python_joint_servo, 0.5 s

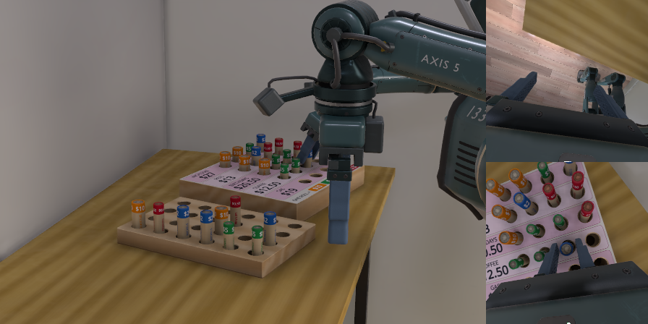R joints 102 96 -101 121 65 -76 -121, 405 -479 73, 41 -25 -88, -51 -86 1, 33. L joints 10 117 11 104 121 -102 18, 328 432 264, 0 0 -100, 0 -100 0, 110. Torso joints 260. Base. Camera 328 1312 583, 12 -95 -28, -99 -13 0
right.servo_j([1.782, 1.668, -1.770, 2.118, 1.127, -1.324, -2.105])
right.gripper.move(0.033)
left.servo_j([0.169, 2.037, 0.185, 1.816, 2.120, -1.782, 0.308])
left.gripper.move(0.110)
torso.move(0.260)
base.move(0.000, 0.000, 0.000)

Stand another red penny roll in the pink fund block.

right.servo_j([1.841, 1.582, -1.647, 2.127, 1.231, -1.487, -2.095])
